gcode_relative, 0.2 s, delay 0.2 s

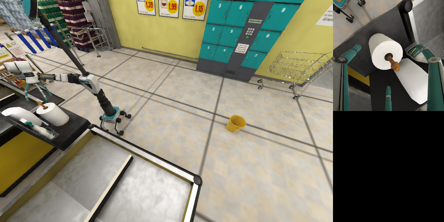R 519 -107 1227, 39 8 -92, 90 19 39, 175, tips 0 -96 200, 83 48 200, -83 48 200. Base. Camera 1104 1205 1980, -63 -10 -77, -16 99 0

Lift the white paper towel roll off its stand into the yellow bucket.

G91 G1 X13.0 Y-0.3 Z-29.4 A-0.3 B2.0 C-0.2 S174.9
